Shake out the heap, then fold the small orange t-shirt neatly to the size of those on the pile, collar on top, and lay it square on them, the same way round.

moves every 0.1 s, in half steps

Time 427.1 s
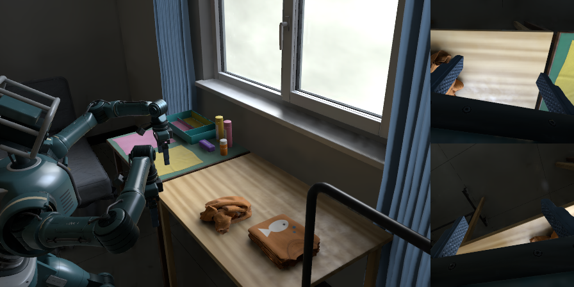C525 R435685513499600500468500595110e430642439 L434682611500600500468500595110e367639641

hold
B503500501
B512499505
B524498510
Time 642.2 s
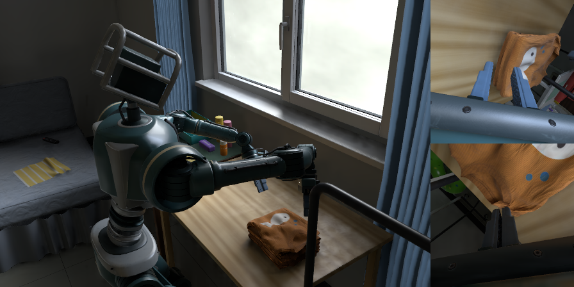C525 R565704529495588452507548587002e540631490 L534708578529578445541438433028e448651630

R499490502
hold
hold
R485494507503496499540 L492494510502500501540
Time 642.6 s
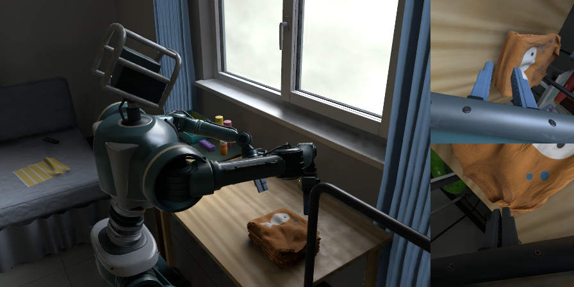C525 R565704529495588452507548587002e540630490 L534708578529578445541438433028e448651630

R469486517503490497540 L482486521506498502540
R453478524505486498540 L469480534509498503540
R441474528505482498540 L460476541511498506540
R430472530506480496540 L455472550513498507540
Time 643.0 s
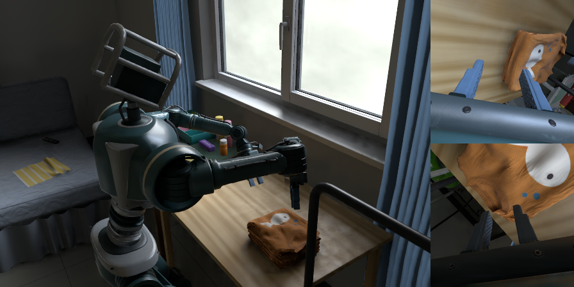C525 R555699534503590456498545590037e541626488 L527703586527583451544444430059e443647634

R421472532508478494540 L450470552513498507540
R417472530508476496540 L445472553513498507540e457464527
R416476528508476496540 L443476552513498507537e455464525
R417480526508478496540 L442478550514496509500
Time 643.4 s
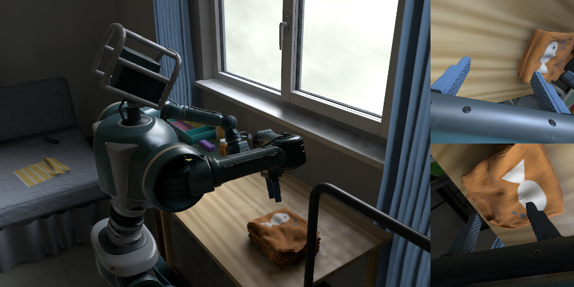C525 R537694540513592462484540590073e540621489 L516697597524588459547453426095e433640640

R413484524510480497540 L440480549513494511500
R412484522509482499532 L438480548513494511500
R410486519509482499500 L437482546513494511500
R409486519510480497500e486484533 L437482548513492511500
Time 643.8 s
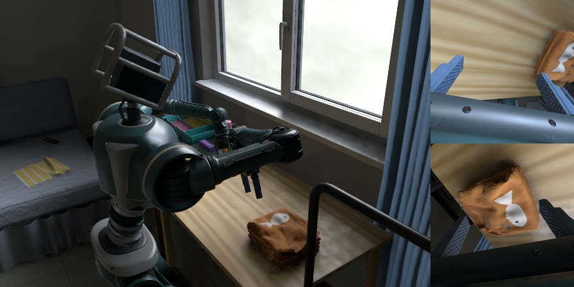C525 R519691544520594471472534590109e538619494 L502693607519593469554464424110e422635644

R407488516510480497500e482482540 L435484547513492511500
R406490514509480499500e482488540 L432484544513494511500
R407490510507482498500 L430486541513494511500
R413492507507484498500 L435488539511494510500
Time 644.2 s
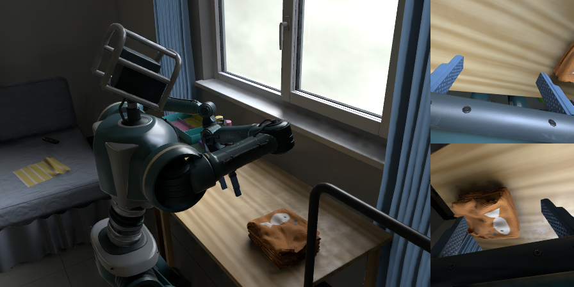C525 R499688547525595480460529587109e534616503 L488690616513597479561476424110e410631645

R421496506507484498500 L441492534510494508500
R437498505507486498500 L452494528508496507500
R453500502504490499500 L464496519506498506500
R474500501 L481498510
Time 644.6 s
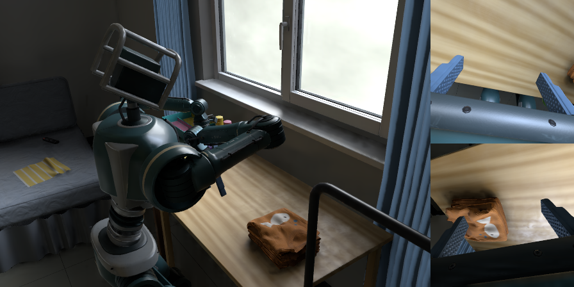C525 R487688548528595486453526584109e529615511 L479689621509598485564482425110e401630645

hold
R500500500500500500500
hold
hold
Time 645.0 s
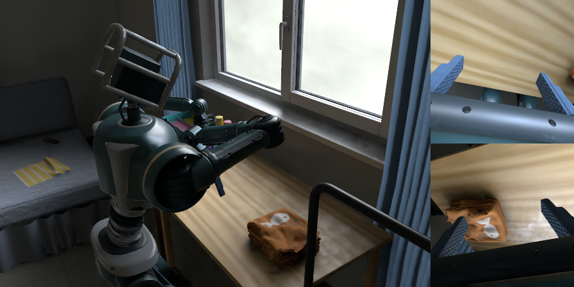C525 R486688548528595486453526584109e529615512 L478689621509598485564483425110e401630645

hold
hold
hold
hold
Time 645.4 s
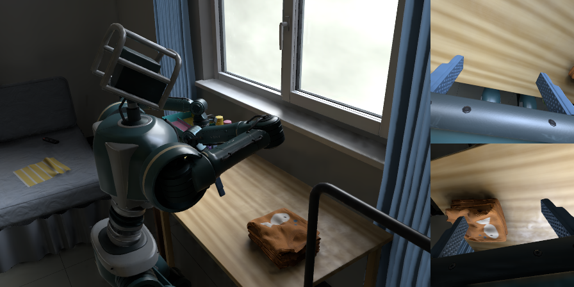C525 R486688548528595486453526584109e529615512 L478689621509598485564483425110e401630645

hold
hold
hold
hold
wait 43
done
